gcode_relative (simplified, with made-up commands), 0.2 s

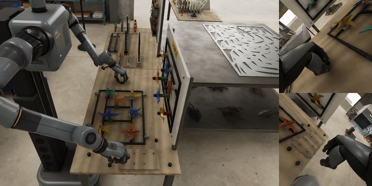R 421 -442 131, 2 0 -100, 99 17 2, 26, tips 16 25 124, 25 68 125, 6 68 124, -13 40 66. L 390 315 18, 5 0 -100, -98 17 -5, 21, tips 16 -28 123, 25 -65 125, 6 -66 124, -13 -40 66. Base. Camera 485 -966 913, 3 79 -62, 100 -1 4

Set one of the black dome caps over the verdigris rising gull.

T1 G91 G1 X0.0 Y0.0 Z0.0 A0.0 B0.0 C0.0 S26.6
T2 G91 G1 X0.0 Y-0.3 Z-0.5 A0.0 B0.0 C0.0 S13.8
T2 M100 (thumb) 0.1 -1.8 0.0
T2 M100 (index) -0.3 3.2 0.0
T2 M100 (middle) 0.0 2.3 0.0
